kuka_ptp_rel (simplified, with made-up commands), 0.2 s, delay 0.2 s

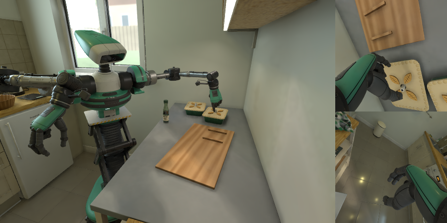R joints 127 51 -110 99 73 -101 105, 543 -304 229, 1 0 -100, 45 -89 0, 40, tips 15 20 124, 24 74 125, 6 74 125, -10 40 66, -22 39 59. L joints 67 95 -56 85 82 -87 -45, 356 644 144, -42 50 -76, -70 35 62, 53, tips 15 0 125, 15 -93 126, 7 -43 74, -10 -40 66, -21 -39 60. Torso joints 242. Base. Camera 1144 -248 540, -78 50 -36, 54 84 0

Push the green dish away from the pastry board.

R: PTP_REL {A1 0.02, A2 0.04, A3 0.00, A4 0.06, A5 0.00, A6 -0.01, A7 0.01}
R: GRIP(39.5)
L: PTP_REL {A1 -0.33, A2 0.34, A3 -0.07, A4 1.52, A5 -0.72, A6 0.04, A7 -2.10}
L: GRIP(53.1)
